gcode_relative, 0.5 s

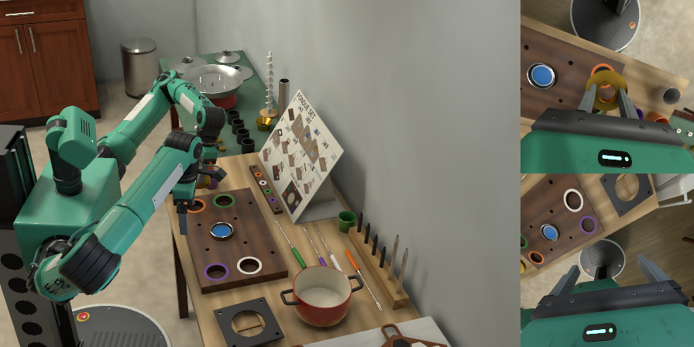R 402 -134 300, 0 0 -100, 0 -100 0, 110. L 374 258 144, -23 -11 -97, -47 88 1, 41. Base. Camera 623 -1348 1309, -2 81 -58, 100 4 2

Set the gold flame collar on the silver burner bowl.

T1 G91 G1 X0.0 Y-0.5 Z0.0
T2 G91 G1 X59.3 Y-99.1 Z-10.6 A-0.1 B0.2 C-23.3 S35.1
